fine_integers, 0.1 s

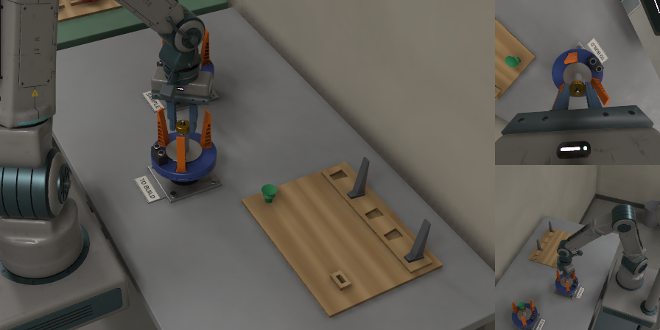R 401 141 145, 0 0 -100, -80 60 0, 29. Base. Camera -86 -939 1113, 38 64 -67, 88 -48 4
40117,14100,14474,-14136,28055,4,2902,0,0,0

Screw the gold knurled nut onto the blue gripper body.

40119,14115,14465,-14137,28055,3,3902,17,8,-1
